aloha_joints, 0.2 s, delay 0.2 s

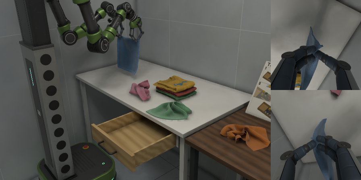R joints -22 11 114 -21 -84 -150, 557 -72 1077, 11 4 -99, -97 21 -10, 0, tips 0 -7 142, 12 9 144, -12 9 144. L joints -12 8 118 -15 -83 -158, 556 146 1077, 11 -5 -99, 97 22 10, 0, tips 0 6 142, 12 -8 144, -12 -7 144. Torso joints 743. Base. Camera -584 -1572 1479, 55 74 -38, 79 -61 -5
[-0.209, 0.143, 2.066, -0.257, -1.445, -2.756, 0.00, 0.000, 0.006, 0.142, 0.012, -0.008, 0.144, -0.012, -0.007, 0.144, -0.386, 0.195, 1.997, -0.374, -1.470, -2.622, 0.00, 0.000, -0.007, 0.142, 0.012, 0.009, 0.144, -0.012, 0.009, 0.144, 0.743, 0.000, 0.000, 0.000]

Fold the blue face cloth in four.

[-0.208, 0.142, 2.065, -0.256, -1.442, -2.757, 0.00, 0.000, -0.008, 0.134, 0.012, 0.004, 0.139, -0.012, 0.006, 0.138, -0.385, 0.194, 1.997, -0.373, -1.470, -2.622, 0.00, 0.000, 0.008, 0.134, 0.012, -0.004, 0.138, -0.012, -0.004, 0.139, 0.743, 0.000, 0.000, 0.000]
